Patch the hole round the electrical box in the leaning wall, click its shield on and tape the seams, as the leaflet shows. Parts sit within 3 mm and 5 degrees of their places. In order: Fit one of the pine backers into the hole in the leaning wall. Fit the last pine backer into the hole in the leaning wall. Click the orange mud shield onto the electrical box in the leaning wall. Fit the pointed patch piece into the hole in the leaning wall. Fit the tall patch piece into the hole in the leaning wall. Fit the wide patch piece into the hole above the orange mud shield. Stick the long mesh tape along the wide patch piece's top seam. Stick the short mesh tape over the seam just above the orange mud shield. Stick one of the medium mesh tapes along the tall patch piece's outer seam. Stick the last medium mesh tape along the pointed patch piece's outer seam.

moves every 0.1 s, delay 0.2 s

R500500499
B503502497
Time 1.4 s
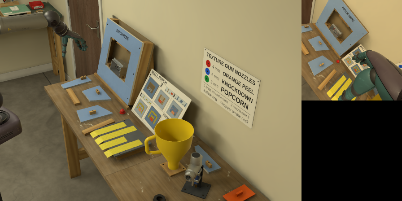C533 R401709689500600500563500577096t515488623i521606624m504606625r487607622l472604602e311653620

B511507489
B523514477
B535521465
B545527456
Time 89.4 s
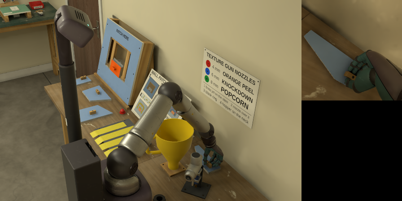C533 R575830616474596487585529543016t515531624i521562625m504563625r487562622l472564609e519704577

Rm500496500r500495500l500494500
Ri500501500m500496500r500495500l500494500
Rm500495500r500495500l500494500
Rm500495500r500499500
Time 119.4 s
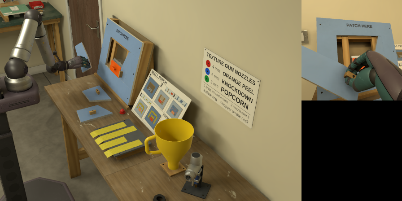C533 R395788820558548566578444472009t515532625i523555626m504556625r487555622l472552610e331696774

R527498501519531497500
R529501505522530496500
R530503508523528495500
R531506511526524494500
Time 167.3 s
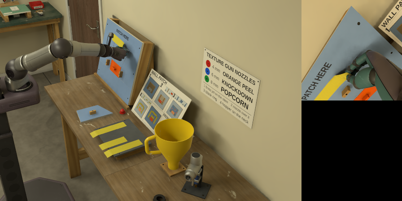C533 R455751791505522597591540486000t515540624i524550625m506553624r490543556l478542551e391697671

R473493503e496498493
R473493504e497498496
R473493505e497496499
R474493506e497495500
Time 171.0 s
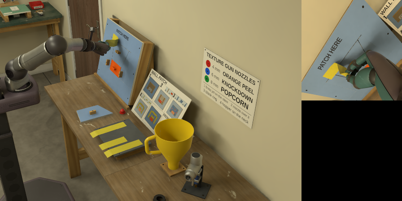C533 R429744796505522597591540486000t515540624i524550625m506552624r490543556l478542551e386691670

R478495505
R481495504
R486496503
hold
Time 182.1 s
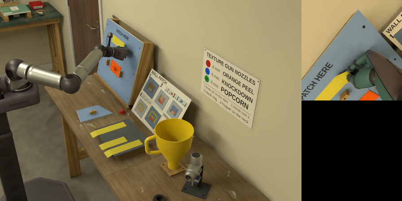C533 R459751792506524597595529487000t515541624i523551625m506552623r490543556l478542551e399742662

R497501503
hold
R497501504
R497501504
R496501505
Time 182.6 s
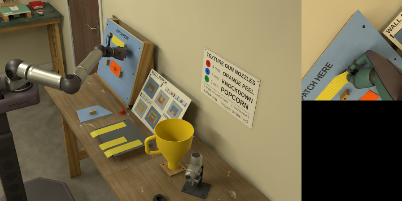C533 R459751792506524597595529487000t515541624i523551625m506552623r490543556l478542551e399742662

hold
R497501504
R497501504
hold
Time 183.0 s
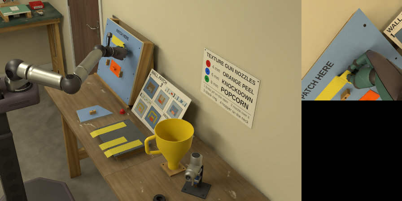C533 R458751793506524597595529487000t515541623i523551625m506553623r490543556l478542551e400742663

hold
hold
Rt500511496m499494498
hold
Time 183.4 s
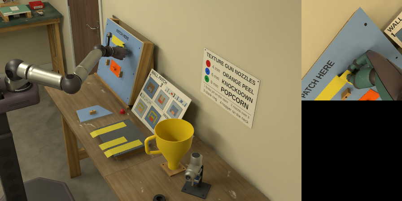C533 R458751793506524597595529487000t515541623i523552626m506553624r490543556l478542551e400742663

hold
R500501500
R501501498499500500500
R502501496
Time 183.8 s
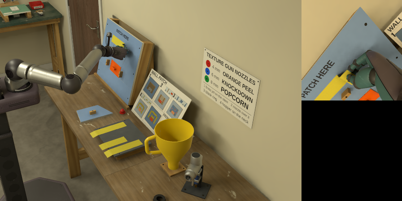C533 R458751793506524597595529487000t515541624i523552626m506553624r490543556l478542551e400742663

R502501495e499499498
R502501495e499501498
R502501496e499502498
R501501497e501500499
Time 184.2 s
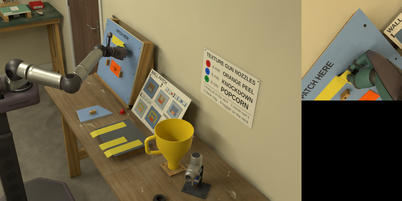C533 R459751792506524597595528487000t515541623i523551625m506553624r490543556l478542551e399741662

hold
Rt499511496i499493498
hold
R498501500
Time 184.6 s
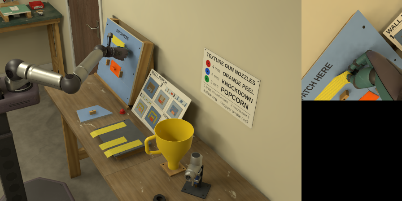C533 R459751791506524597595528487000t515541623i523551625m506552624r490543556l478542551e399741662

R498501501
hold
R498501501
R498501501
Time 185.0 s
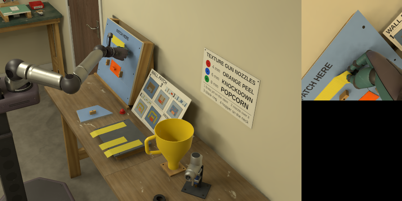C533 R459751792506524597595528487000t515541624i524551626m506552624r490543556l478542551e399741662

hold
R498501502
hold
R498501502
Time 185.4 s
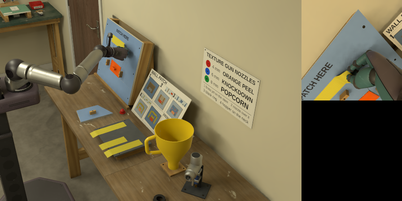C533 R459751792506524597595528487000t515541624i524551626m506552624r490543556l478542551e399741662

R498501502
hold
R497501503
hold
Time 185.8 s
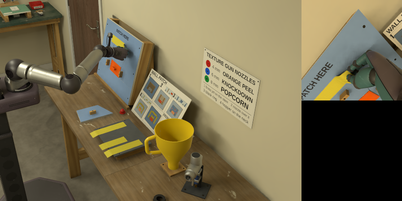C533 R459751792506524597595528487000t515541624i524551626m506552624r490543556l478542551e400741662

R497501503499500500500
R498501503
R498501504
hold
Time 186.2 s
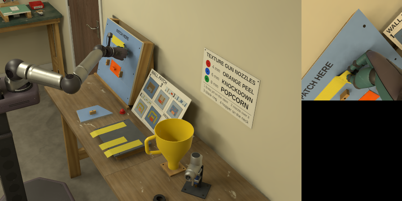C533 R459751792506525597595528487000t515541624i524551626m506552624r490543556l478542551e400741662

hold
R497501503
R497501504
hold
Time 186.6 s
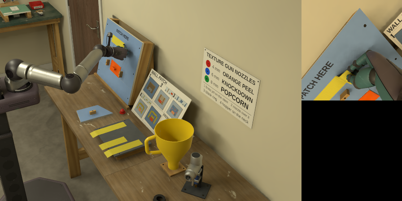C533 R459751792506525597595528487000t515540624i524551626m506552624r490543556l478542551e400741663

R497501505
hold
hold
R498502504t498512496i498492497m500495497
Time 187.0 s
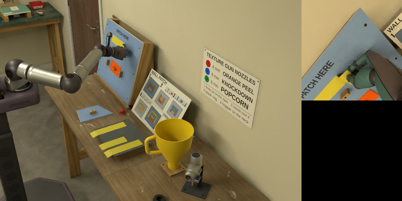C533 R458751793506525597595528487000t515540624i524551626m506552624r490543556l478542551e400741663

R499502503
hold
hold
hold
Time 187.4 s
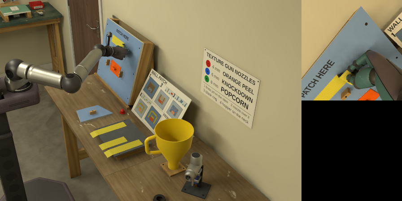C533 R458751794506525597595529487000t515540624i525551626m506552624r490543556l478542551e400741664

R499502502500501499500
R499502502501501498500
R499502502501501497500
R500502502501500497500
R500502502501500497500
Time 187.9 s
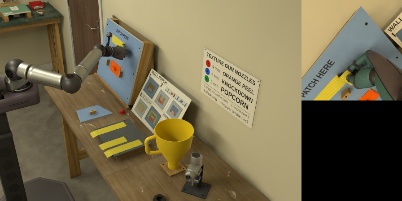C533 R458751794506524597595528487000t515540624i525552626m506552624r490543556l478542551e400743663

R500502502501500497500
R499502502502501496500i497491496
Re500517503
R499502502502501497500
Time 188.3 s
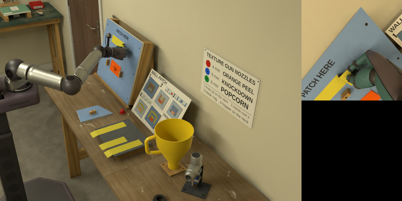C533 R458751794506522597596525488000t515540624i525552626m506552624r490543556l478542551e400745663

R499502502501500497500
hold
hold
hold
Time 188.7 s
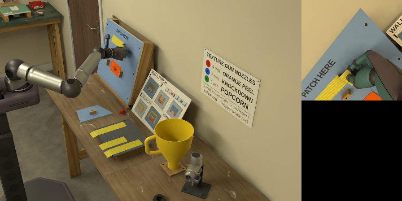C533 R458751793507520598597522488000t515540624i525552626m506552624r490543556l478542551e399749663

R501501501
R502501499500501499500
R503502498
R502501497
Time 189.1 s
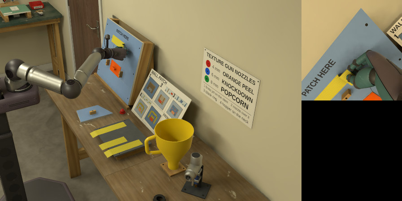C533 R458751793507520598597521488000t515540624i524552626m506552624r490543556l478542551e399749663

R502501497
R502501496
R502501496
hold
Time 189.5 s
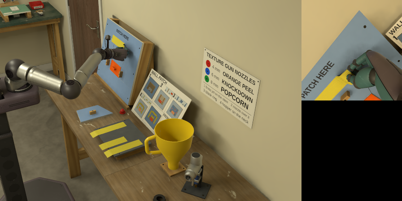C533 R459751792508519598597521488000t515541624i525552626m506552624r490543556l478542551e399749662

hold
R499500498
Rt499510496i497490496m500496498
hold
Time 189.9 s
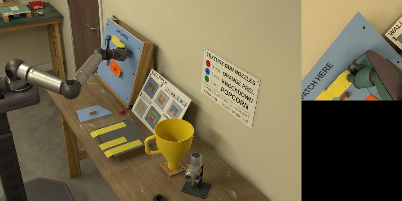C533 R460752792508519598597521488000t515541624i525552626m506552624r490543556l478542551e399749661

hold
R499500498
R500500497
R500500496501500500500
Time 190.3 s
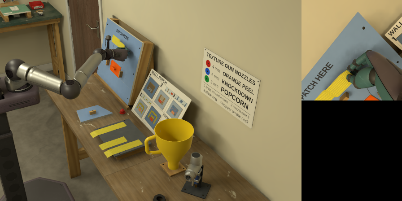C533 R460751791508519598597521488000t515541624i525552626m507552624r490543556l478542551e399749661

R500500496
R500500496
hold
hold
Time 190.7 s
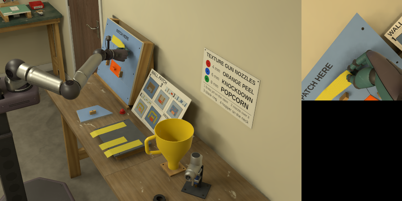C533 R460751790508519598597521488000t515540624i525551626m507552623r490543556l478542551e398749660

R499499498
hold
R499499499
hold
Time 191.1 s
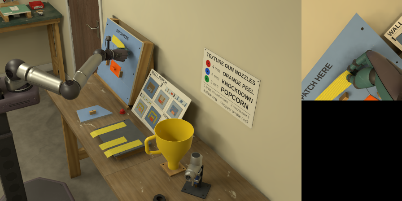C533 R460751790508519598597521488000t515540624i525551626m507551623r490543556l478542551e398749660

R499500500
R498500500
hold
R498499501
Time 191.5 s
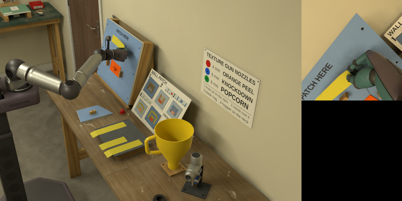C533 R460752790508519598597521488000t515540624i525551626m507551623r490543556l478542551e398749660

R498499501
R498500502t500511496m499498499
hold
R497500502
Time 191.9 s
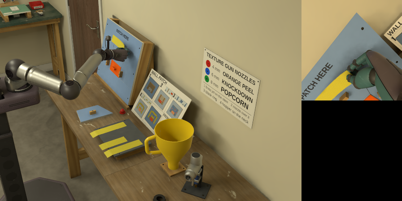C533 R459752791508519598597521488000t515540624i525551626m506552623r490543556l478542551e398749661

hold
R497499501
R498499501
R498499501
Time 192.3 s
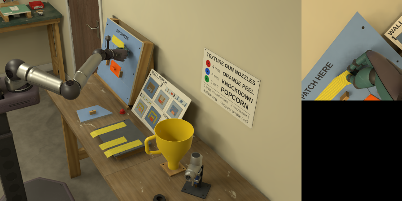C533 R459752791508519598597521488000t515540624i525551626m506552624r490543556l478542551e398750661

R498500501
R498500501
R497500501
Rt499511496i496489496m500497499
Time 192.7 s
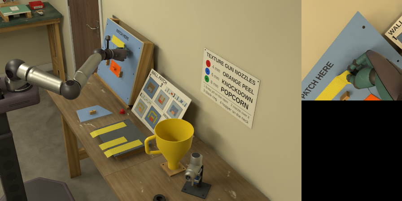C533 R459752792508519598597521488000t515540624i525551626m506552624r490543556l478542551e399750661

R497500502
R498500502
R498500502
R498500501
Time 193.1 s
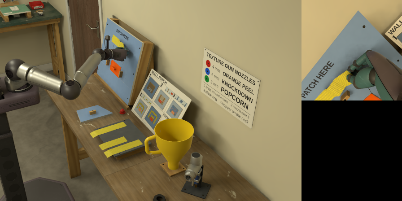C533 R458751792508519598597521488000t515540624i523551626m506552624r490543556l478542551e399750662

R498500501
R497500502
R497500502
R497500502
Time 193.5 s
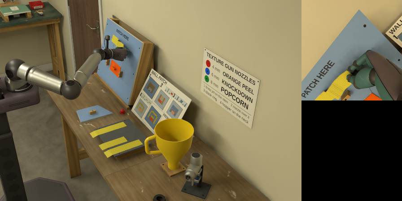C533 R458751793508519598597521488000t515540624i523551626m506551624r490543556l478542551e399750662

hold
R498500501
hold
hold
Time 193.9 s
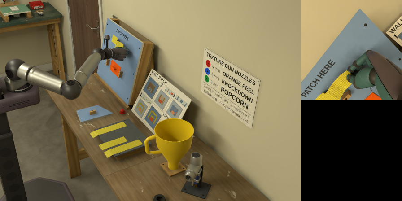C533 R458751793508518598597521488000t515540624i523551626m506551624r490543556l478542551e399750663

hold
R492498499499500501500
R484496499499500502500e499497497
R475493498498499503500e498494495
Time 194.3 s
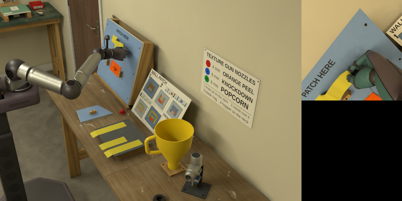C533 R458751793508519598597521488000t515540624i523551626m506552624r490543556l478542551e399750663

R469491498498499504500
R465490499
R462490500499499503500t499511496i498491496m500497498
R460490501
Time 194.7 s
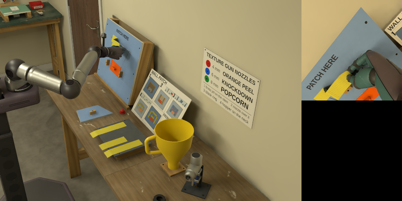C533 R448748793507521598596525488000t514540624i523551626m506552624r490543556l478542551e398748661

R459489502e500498500
R460490502
R461490502
R462490501
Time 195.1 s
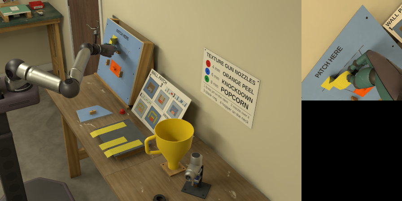C533 R435745794506521598596526488000t514540624i523551626m506552624r490543556l478542551e398747660

R462490501
R464491501e502497504
R466490502e503497505
R470491502500499500500e503498505
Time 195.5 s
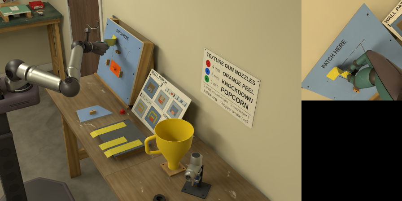C533 R425742794506521598596526488000t514540624i523551626m506552624r490543556l478542551e399745661

R472492501501498500500
R475493500501497500500
R476493500501497500500
R478493499501496500500
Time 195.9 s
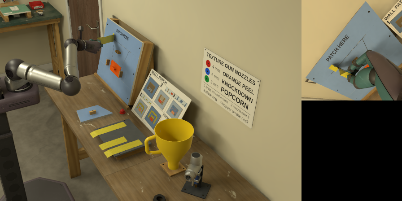C533 R416740795504521598596526490000t514540624i523550625m506553624r490543556l478542551e399744662

R479494498501495501500
R483494497501495501500
R488495497
R493497498501498500500
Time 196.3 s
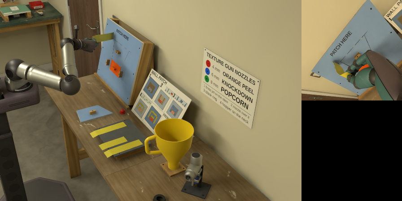C533 R410738794500520598596527495000t514540624i523550625m506553624r490543556l478542551e399743661

hold
hold
hold
R501496501495498500500
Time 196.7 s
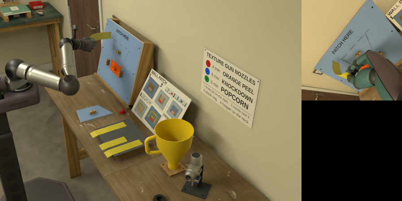C533 R408737794498519598596527497000t513540624i523550625m506553624r490543556l478542551e398743660

R504493503489497500500e501469504
R508488506483495500500
R509487508480494500500
R511485509478493501500
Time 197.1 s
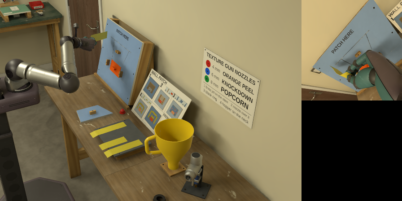C533 R409736795495528596596527497000t513540624i523550625m506553624r490543556l478542551e399735661

R512485509478493501500
R518488509480493501500t501511496i499493497m500495497
R525493509483494500500
R536502508488497500500
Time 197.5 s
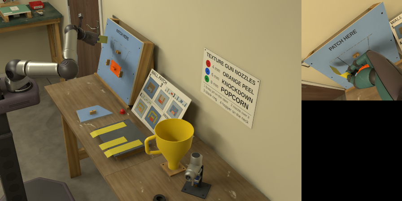C533 R414732798487552584596527498000t514540624i523550625m507553624r490543556l478542551e398719666

R545508508e508503517
R549513507497501499500e510513515
R550515507499502498500
R549515506499503497500
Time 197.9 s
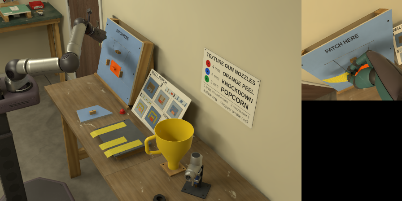C533 R427735800486559580596527497000t514540624i524549625m507553624r490543556l478542551e400717672

R547514506500504497500
R544514504501505498500
R541514501503506499500
R535515494506507501500
